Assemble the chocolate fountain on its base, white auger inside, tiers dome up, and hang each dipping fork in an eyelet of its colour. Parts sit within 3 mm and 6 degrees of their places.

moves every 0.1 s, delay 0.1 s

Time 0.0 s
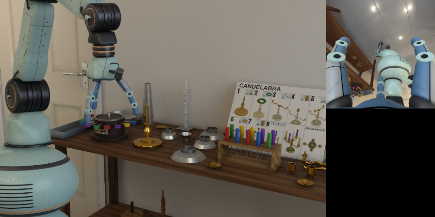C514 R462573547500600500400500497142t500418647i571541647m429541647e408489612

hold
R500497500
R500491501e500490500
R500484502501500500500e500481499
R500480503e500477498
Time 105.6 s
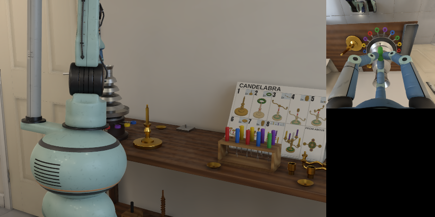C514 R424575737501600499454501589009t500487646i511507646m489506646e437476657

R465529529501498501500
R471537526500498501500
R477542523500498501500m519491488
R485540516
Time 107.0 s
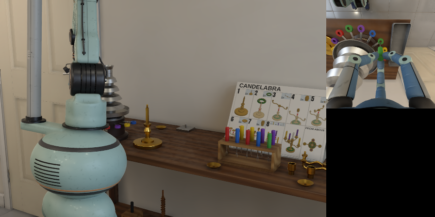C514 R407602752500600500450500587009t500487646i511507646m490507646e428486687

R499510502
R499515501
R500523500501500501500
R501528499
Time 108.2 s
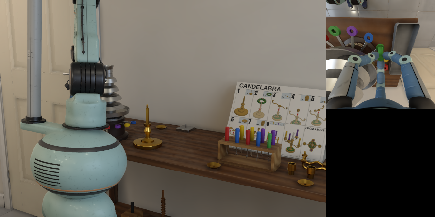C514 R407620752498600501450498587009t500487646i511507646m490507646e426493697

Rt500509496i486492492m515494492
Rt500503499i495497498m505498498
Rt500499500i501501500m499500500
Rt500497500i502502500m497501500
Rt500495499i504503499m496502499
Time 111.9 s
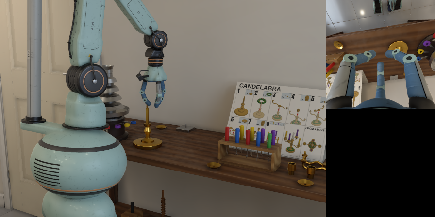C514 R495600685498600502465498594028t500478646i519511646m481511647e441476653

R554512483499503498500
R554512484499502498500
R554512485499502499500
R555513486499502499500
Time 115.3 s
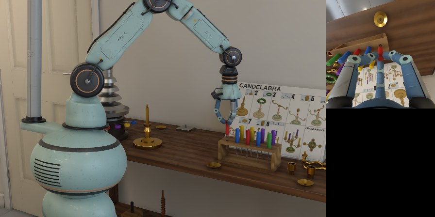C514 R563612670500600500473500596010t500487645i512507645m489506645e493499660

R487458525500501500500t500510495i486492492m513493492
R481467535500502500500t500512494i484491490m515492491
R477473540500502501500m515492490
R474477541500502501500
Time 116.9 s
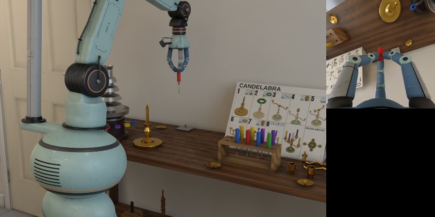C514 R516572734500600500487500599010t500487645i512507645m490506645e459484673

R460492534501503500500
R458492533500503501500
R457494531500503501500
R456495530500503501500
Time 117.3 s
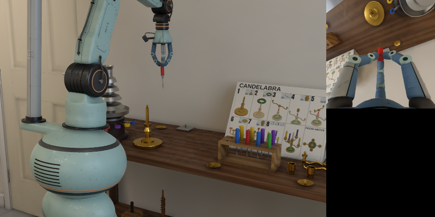C514 R500569747501600500491500600010t500487645i512507645m490506645e454484677

R455496528501503501500i483491490m514492492
R454498527501503500500
R453499526500503500500
R452501524500503501500
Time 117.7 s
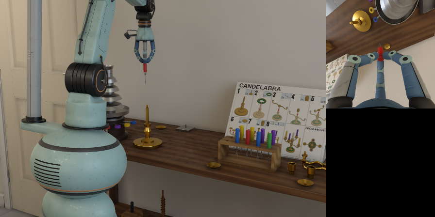C514 R480567760500600500496500600010t500487645i512507645m489506645e449485682

R450504521501503501500
R449506518501503501500
R449509515500502501500
R449512513500502500500
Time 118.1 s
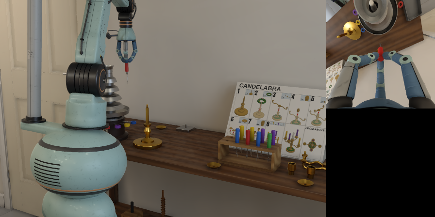C514 R456568771500600500501500600010t500487645i512507645m489506645e443487687

R451516509500503500500
R452520506
R454525503501502501500
R456531500501503501500
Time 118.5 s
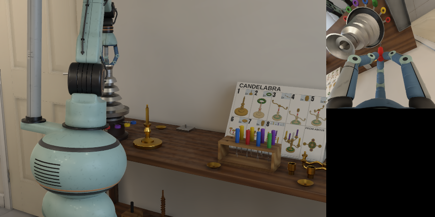C514 R434575776501600500505500600010t500487645i512507645m489506645e436489692

R463538498
R471542497500502501500
R480541497
R489535498500501500500
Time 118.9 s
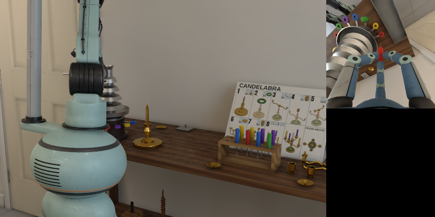C514 R417591775500600500509500600010t500487645i512507645m489506645e430492697

R496523499
R498511499
hold
R500501500
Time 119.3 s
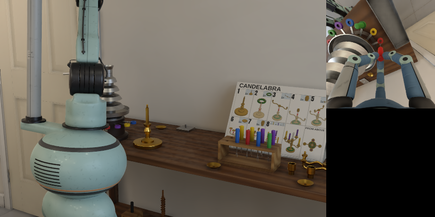C514 R414602775500600500510500600010t500487645i512507645m489506645e428495701

hold
hold
hold
R501502500i484490489m515493491
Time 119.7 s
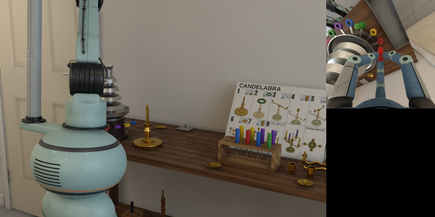C514 R414602775500600500510500600010t500487645i512507645m489506645e428495701

R501505500
R500510500
R500515500
R501522500t500507496i489493493m509496495
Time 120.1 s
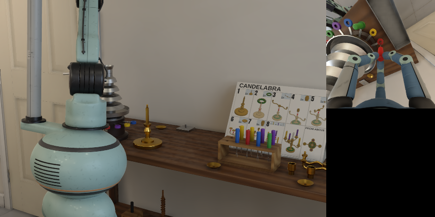C514 R414605775500600500509500600010t500487645i512506645m489506645e428496702

R501528500500500501500
R501528500
R501524500500500501500
R500517500
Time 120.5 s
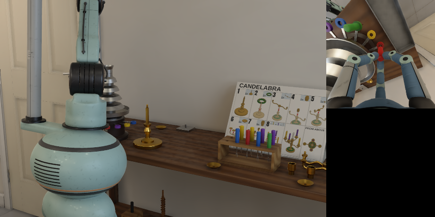C514 R414617775499600500510500600010t500487645i512506645m489506645e428500707

R500510500
R500504499
hold
R500500500
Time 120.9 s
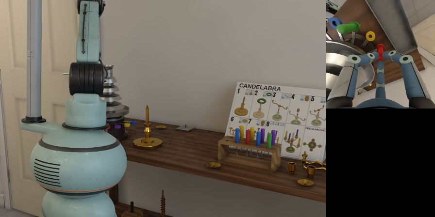C514 R414621775499600500510500600010t500487645i512506645m489506645e428503709

hold
Rt500506498i491495496m507497497
Rt500502499i497498499m502499499
Rt500499500i501500500m499501500
R500500500t500497500i503501500m497502500
Rt500497500i502501500
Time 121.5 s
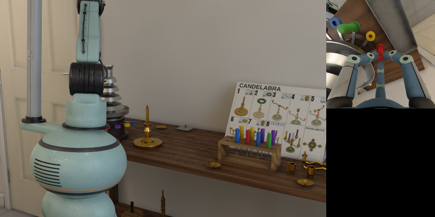C514 R414621775499600500509500600013t500485646i513507646m488507646e428502709

hold
Ri501501500m497502500
Rt500498501i502502501m497502501
Rt500498501m497502501
Rt500498501i502502501
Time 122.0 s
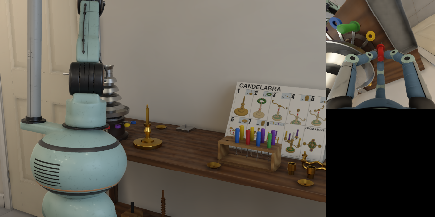C514 R414621775499600500509500600021t500481646i516509646m484509646e428502709

R500499500t500498500
R500496500
R501492501t500498500i502501500m498501500
R505482505
R511472510
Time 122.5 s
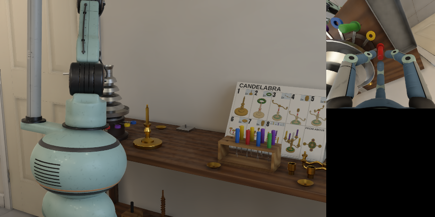C514 R414619775499600500509500600025t500479646i518510647m483510646e428502709

R522468516500499500500
R532467520500498500500
R540472519500497500500
R546477515
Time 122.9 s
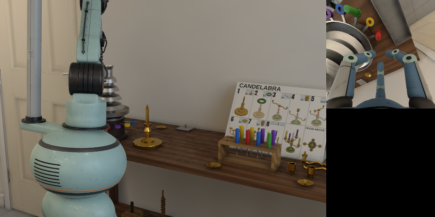C514 R421607780499600500508500600027t500478646i519511647m481511646e432499706

R549482508500498499500
R551485502501497499500
R552489496501497499500
R553491492500498499500
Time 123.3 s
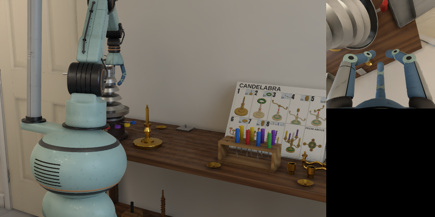C514 R442597785499600500505500600027t500478646i519511647m481511646e441499705

R552494487500498499500
R550496483500497499500
R550498479500497499500
R549500476501497499500
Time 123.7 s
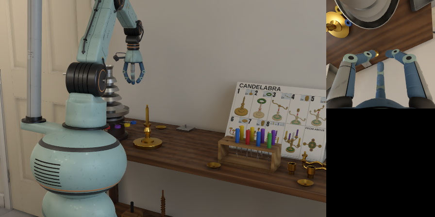C514 R465594781499600501501499600027t500478646i519511647m481511646e450497701

R548501474501497499500
R546502472500497499500
R544503471500497499500
R544503469500497500500
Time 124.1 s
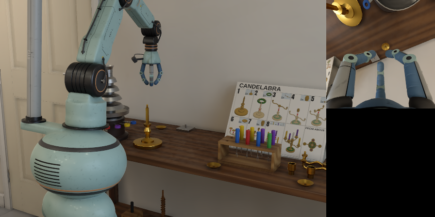C514 R489594768500600502495498600027t500478646i519511647m481511646e457495695

R543504467500497500500
R543505466500497499500
R541506465500497499500
R540506464500497499500
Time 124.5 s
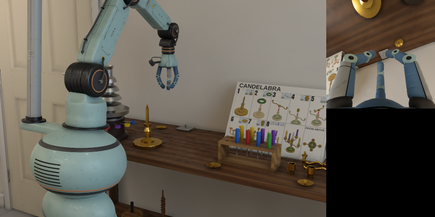C514 R509596754500600503490497599027t500478646i519511647m481511646e464493689

R540507463500497499500
R540507463500497499500
R538507463500497499500
R537508461500497499500
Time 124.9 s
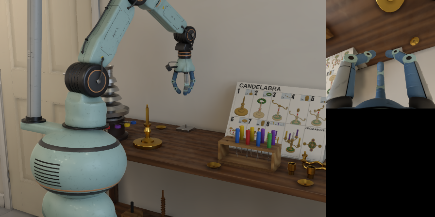C514 R526599738501600503486497599027t500478646i519511647m481511646e472493684

R536508460500497499500
R536509460500497499500
R535509461500498499500
R535509460500498499500
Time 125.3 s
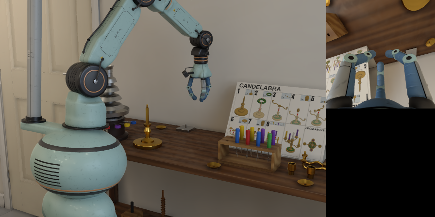C514 R543603720501600504481496598027t500478646i519511647m481511646e479495678

R534509459500497499500
R533510458500497499500
R532510458500498499500
R533510458500498499500
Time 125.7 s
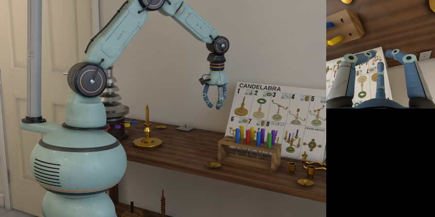C514 R558607702501600505477496597027t500478646i519511647m481511646e488499672

R531511458500498499500
R529511459500498499500
R526510463
R521509470499499499500
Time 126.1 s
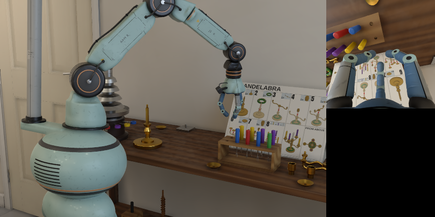C514 R572611684502600505474495596027t500478646i519511647m481511646e498504665

R513506481
R506503491
R502501497
hold
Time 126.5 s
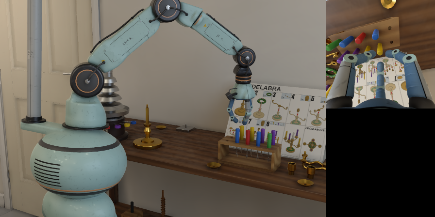C514 R578614674502600505473496596027t500478646i519511647m481511646e502508661

hold
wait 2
R500502500
R500505501t500506500i495497500m505498500
R500511501t500503500i498499500m501499500
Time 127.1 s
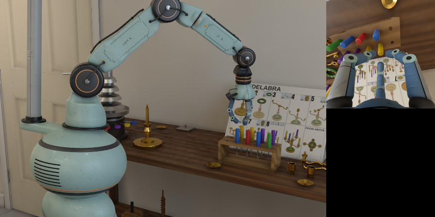C514 R578615674503600504473497596027t500478646i519511647m481511646e503508661

R500515501t500506498i492495497m508496497
R500512500t500505500i495497500m504498500
R500507500
Rt500498501i502501501m501499501
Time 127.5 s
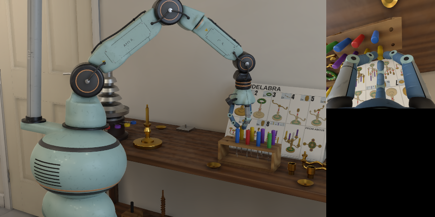C514 R578620674503600504473497596014t500485646i513507645m487508645e504510661

Rt500502498i495497497m504497498
Rt500509495i488493492m511493493
Rt500510495i487493493m511494493
Ri489494494
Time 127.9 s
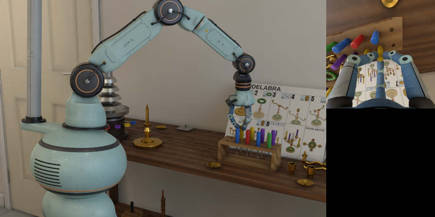C514 R578620674503600504473497596011t500486646i511506645m488507645e504511661

R500497500
R500492500
R500480500
R499467500
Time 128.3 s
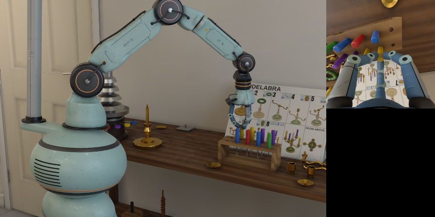C514 R578619674503600504473497596010t500486645i511506645m489507645e504510661

R493458501
R484454502500499501500
R471458505
R460467507t500510496i488493493m511494494
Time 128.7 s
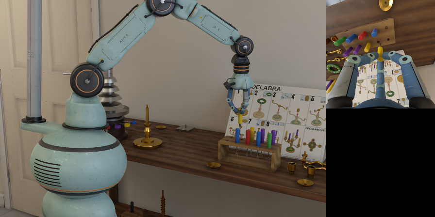C514 R575602675503600505472496596010t500486645i511506645m489507645e496501660

R453473509500500500500t500511494i486492491m513493492
R450479510t500512494i484491490m515492491
R449482511
R448484512m515491491
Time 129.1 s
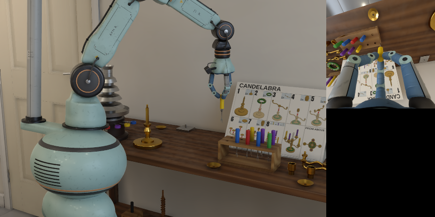C514 R558590678503600505472496596010t500487645i511507645m489507645e477488660

R448485513i485490490
R448486514
R449488515
R448488516
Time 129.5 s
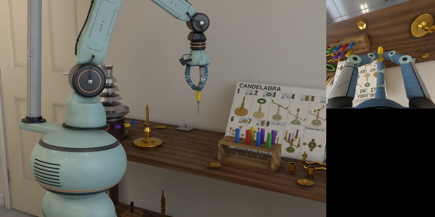C514 R533582684504600505472497596010t500487645i511506645m489507645e457479658

R448489517500499501500
R449490517
R449490518
R448490519
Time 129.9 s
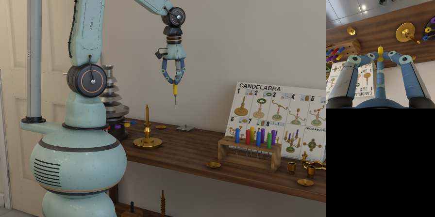C514 R510578691504600504471497596010t500487645i511506645m489507645e440476652

R448491521
R450492521
R450493522
R451494524
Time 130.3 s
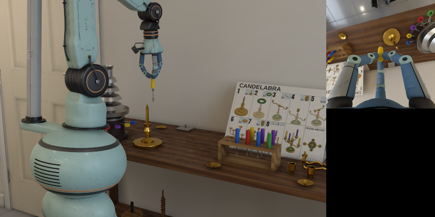C514 R490574699504600504471497596010t500487645i511506645m489507645e429475642

R450494526
R451495526500499501500
R451496527
R452497528
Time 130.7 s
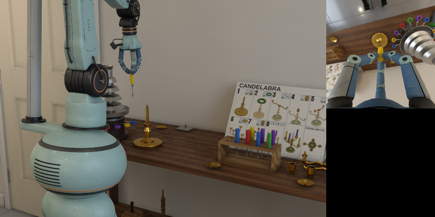C514 R466571710504600504471497596010t500487645i511506645m489507645e430475634

R453498530
R453499532
R454501533
R455503535
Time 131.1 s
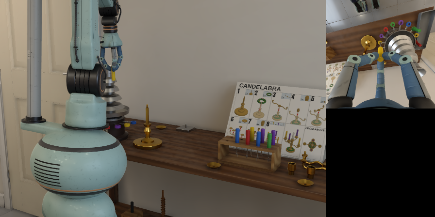C514 R445570723504600504471497596010t500487645i511506645m489507645e437475640

R458505536
R459508538
R461513540501499501500
R463517541
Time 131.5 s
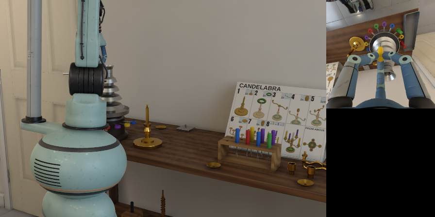C514 R427571738503600504471497596010t500487645i511506645m489507645e437476656

R468523540
R473530539
R479538534
R485544528
